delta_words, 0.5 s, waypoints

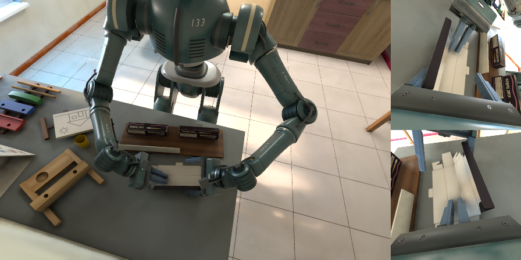R -76 664 251, 72 69 -1, -1 -1 -100, 10. L 13 641 255, -72 65 26, 1 -37 93, 94. Base. Camera 680, 5 82 58, 100 -6 0

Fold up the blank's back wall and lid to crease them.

R left 1 down 8 away 1 tipleft 1 L right 10 down 24 away 17 tipnear 21 close 14 B500500500
